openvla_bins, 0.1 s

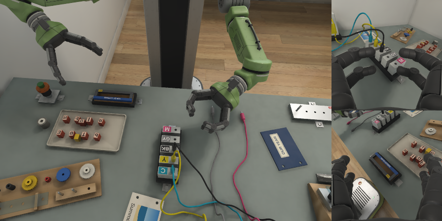R -266 -140 661, 66 73 20, -69 68 -23, 126, tips 18 -74 147, 18 74 147, -18 74 147, -18 -74 147. L 85 30 604, -76 63 -19, -65 -71 25, 37, tips 18 26 131, 18 -26 130, -18 -26 130, -18 26 130. Base. Camera 625, -1 -55 -84

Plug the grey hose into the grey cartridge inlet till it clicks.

128 128 128 128 128 128 255 128 128 128 128 128 128 128 128 128 128 128 128 134 124 132 144 135 124 74 128 128 128 128 128 128 128 128 128 128 128 128 128 128 128
